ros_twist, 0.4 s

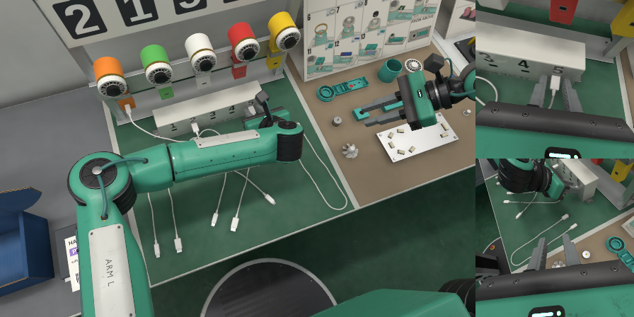R 470 -330 180, 26 72 -64, 94 -35 0, 27. L 633 -120 54, 79 2 -62, 2 -100 -1, 27. Base. Camera 253 84 766, 34 -15 -93, -34 -94 3

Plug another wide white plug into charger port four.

right_twist: {linear: {x: 0.000, y: 0.000, z: 0.000}, angular: {x: 0.00, y: 0.00, z: 0.00}}
right_gripper: {position: 0.027}
left_twist: {linear: {x: -0.120, y: -0.057, z: 0.071}, angular: {x: 0.00, y: 0.03, z: 0.10}}
left_gripper: {position: 0.027}
cmd_vel: {linear: {x: -0.001, y: 0.000}, angular: {z: 0.000}}
